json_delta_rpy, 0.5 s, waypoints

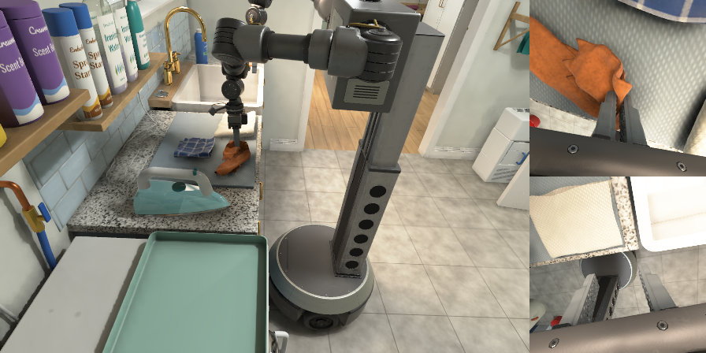R 406 -334 228, 0 17 -99, 5 -98 -17, 50. L 439 12 51, -9 20 -97, 5 -98 -21, 7. Base. Camera 300 1041 681, 2 -80 -61, -100 -6 5

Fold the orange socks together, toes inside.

{"right": {"position": {"x": -0.1, "y": -0.1, "z": -0.3}}, "left": {"position": {"x": -0.5, "y": -3.9, "z": 3.5}, "rotation": {"roll": -0.4, "pitch": -0.1, "yaw": 0.0}, "grip": 0.21}}
